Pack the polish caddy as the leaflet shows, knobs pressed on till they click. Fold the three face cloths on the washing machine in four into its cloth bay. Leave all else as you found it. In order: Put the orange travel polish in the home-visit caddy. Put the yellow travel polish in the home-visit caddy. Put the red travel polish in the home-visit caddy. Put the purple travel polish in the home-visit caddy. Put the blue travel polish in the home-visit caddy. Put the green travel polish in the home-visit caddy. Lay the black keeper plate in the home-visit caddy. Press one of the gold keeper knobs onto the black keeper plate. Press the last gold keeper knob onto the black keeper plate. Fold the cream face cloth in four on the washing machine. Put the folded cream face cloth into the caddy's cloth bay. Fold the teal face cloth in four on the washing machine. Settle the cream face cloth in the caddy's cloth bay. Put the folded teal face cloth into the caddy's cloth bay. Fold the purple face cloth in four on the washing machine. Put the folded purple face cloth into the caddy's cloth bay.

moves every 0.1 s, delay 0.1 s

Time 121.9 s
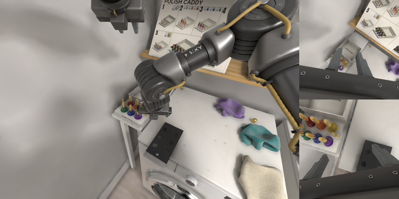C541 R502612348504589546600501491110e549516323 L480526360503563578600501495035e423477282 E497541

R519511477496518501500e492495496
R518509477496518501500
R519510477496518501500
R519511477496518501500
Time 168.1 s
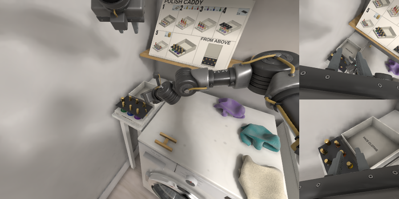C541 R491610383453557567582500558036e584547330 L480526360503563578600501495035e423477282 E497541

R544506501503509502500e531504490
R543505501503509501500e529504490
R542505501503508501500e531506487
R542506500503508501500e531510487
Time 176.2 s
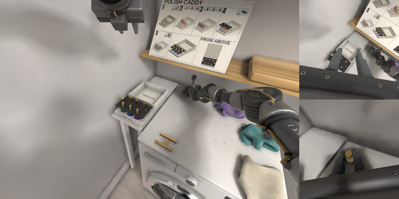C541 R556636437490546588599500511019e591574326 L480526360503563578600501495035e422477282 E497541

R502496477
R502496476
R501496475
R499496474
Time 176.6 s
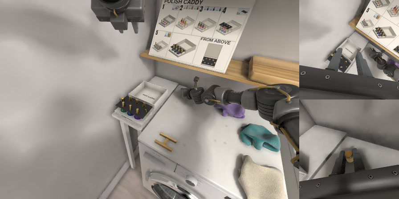C541 R557635428490546588599500511019e600569324 L480525360503563578600501495035e422477282 E497541

R498495473
R497494471
R496494470
R495494470
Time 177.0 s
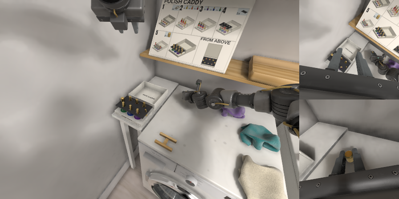C541 R556633417490546588599500511019e608567320 L480525360503563578600501495035e422477282 E497541

R495494470
R494493471e512493493
R491492471e509491495
R486489472500496500500
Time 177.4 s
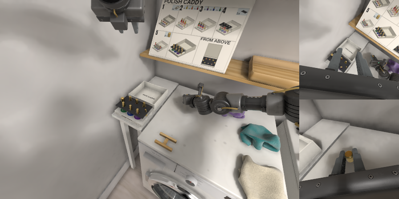C541 R554630405490546588599500512019e614565317 L480525360503563578600501495035e422477282 E497541

R481487473500492500500
R477484474500490500500
R474484474500490500500
R472483475500489500500
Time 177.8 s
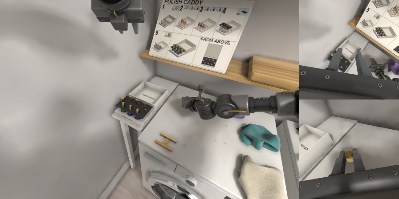C541 R548625394482546587598500520019e617561315 L480526360503563578600501495035e422477282 E497541

R472483475500489500500
R471484475500489500500
R470486476500489500500
R468491479500490500500e492494506
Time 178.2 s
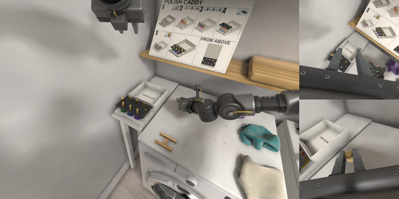C541 R535618383469546583593500536019e618557314 L480526360503563578600501495035e422477282 E497541

R465495482500490500500e488496510
R462498484500490500500e484499512
R461499485500489500500e484501512
R461500485500489500500e482501512
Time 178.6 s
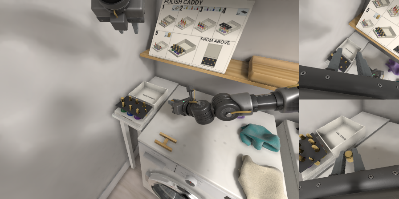C541 R523616376459546579589500547019e614556317 L480526360503563578600501495035e422477282 E497541

R462500485500490500500
R462501485500490500500
R461501485500490500500
R460501486500489500500
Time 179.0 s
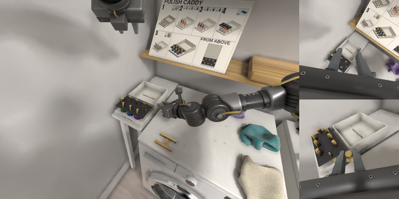C541 R508616370448546572581500558019e606557322 L480526360503563578600501495035e422477282 E497541

R463500486499490501500e479499511
R477500491
R491500496500498500500
hold
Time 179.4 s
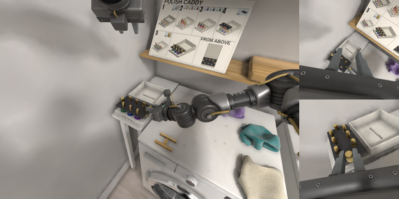C541 R495617365439546565573501568019e598558326 L480526360503563578600501495035e423477282 E497541

hold
hold
R496500503
R493501506
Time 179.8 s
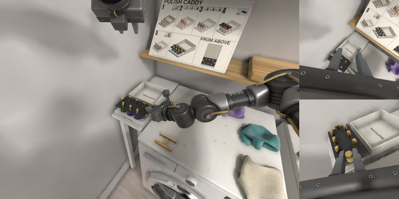C541 R494617365439546565573500568019e598558326 L480526360503563578600501495035e422477282 E497541

R491502508
R491503509
R491503508
R492503508
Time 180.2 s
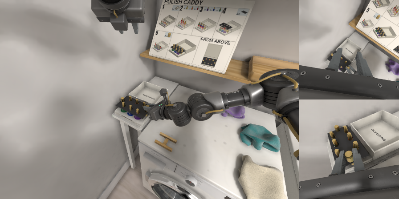C541 R491617368439546565573500568019e595558327 L480526360503563578600501495035e423477282 E497541

R495503505
R498503502
R500504500
R501504500
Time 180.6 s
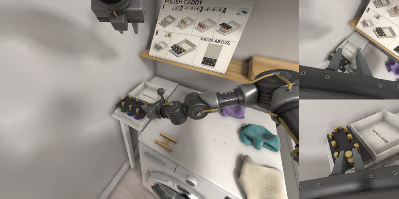C541 R489619370440546565573500568019e592559328 L480526360503563578600501495035e423477282 E497541

hold
hold
hold
R499500499
R499501499
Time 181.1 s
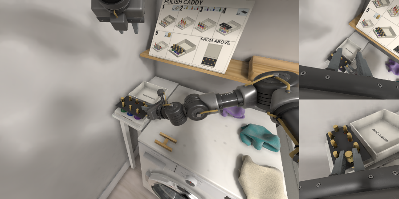C541 R489620370439546565573500568019e592560328 L480526360503563578600501495035e423477282 E497541

R499502499
R500502500
R500502500
R500502500
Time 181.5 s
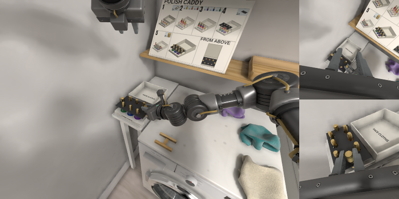C541 R489620370440546565573500568019e592561328 L480526360503563578600501495035e422477282 E497541

R500503500
R500503500
R500503500
R500503499
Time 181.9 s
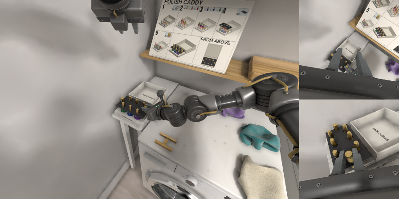C541 R489621370440546565573500568019e592562328 L480526360503563578600501495035e422477282 E497541

R500502499
R500502499
R500503499
R500503499
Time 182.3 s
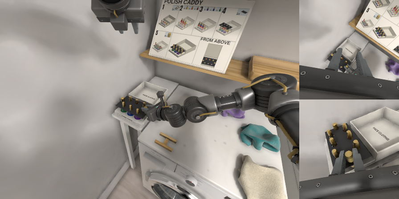C541 R489622370440546565573500568019e592563328 L480526360503563578600501495035e422477282 E497541

hold
hold
hold
R500501499
hold
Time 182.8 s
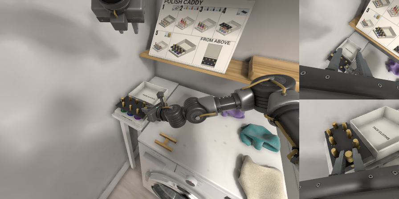C541 R489623370440546565573500568019e592563328 L480526360503563578600501495035e422477282 E497541

hold
hold
R500501499
R500502499
hold
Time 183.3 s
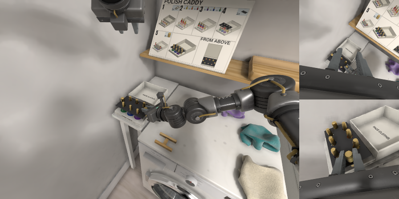C541 R489624370440546565573500568019e592564328 L480526360503563578600501495035e422477282 E497541

hold
hold
R500501499
hold
R500501499
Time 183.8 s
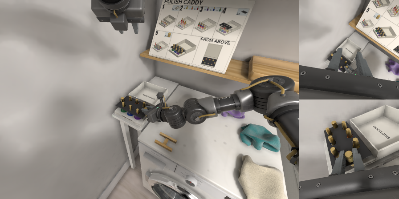C541 R489624370440546565573500568019e592564328 L480526360503563578600501495035e422477282 E497541

hold
hold
R500502499
R500503499
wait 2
R500504499
